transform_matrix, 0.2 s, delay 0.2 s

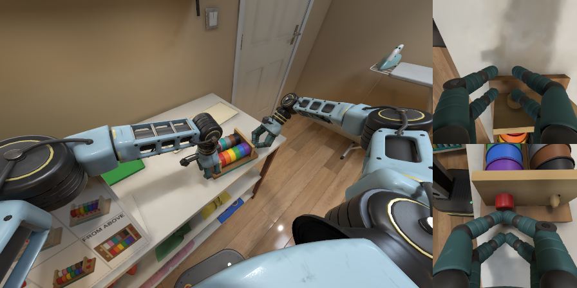R 454 -386 821, -5 64 -77, 100 8 0, 0, tips 18 -8 129, 19 4 128, -19 6 129, -19 -5 129. L 417 -131 833, 7 1 -100, 99 8 7, 18, tips 19 17 130, 19 -17 131, -19 -17 131, -19 17 130. Base. Camera 126 -37 1310, 62 -28 -74, -41 -91 0
right matrix: -0.056 0.997 -0.052 0.454 0.765 0.076 0.640 -0.386 0.642 -0.004 -0.767 0.821; gripper: 0.000; thumb: 0.018 -0.008 0.129; index: 0.019 0.004 0.128; middle: -0.019 0.006 0.129; ring: -0.019 -0.005 0.129
left matrix: -0.083 0.994 0.073 0.417 0.997 0.083 0.006 -0.131 0.000 0.073 -0.997 0.833; gripper: 0.018; thumb: 0.019 0.017 0.130; index: 0.019 -0.017 0.131; middle: -0.019 -0.017 0.131; ring: -0.019 0.017 0.130
base: 0.000 0.000 0.000

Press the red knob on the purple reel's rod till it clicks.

right matrix: -0.057 0.997 -0.054 0.453 0.763 0.079 0.642 -0.373 0.644 -0.004 -0.765 0.821; thumb: 0.019 0.004 0.124; index: 0.019 -0.013 0.119; middle: -0.019 -0.013 0.119; ring: -0.019 0.014 0.119
left matrix: -0.081 0.994 0.072 0.418 0.997 0.081 0.005 -0.143 -0.001 0.072 -0.997 0.831; thumb: 0.019 0.018 0.131; ring: -0.019 0.018 0.132
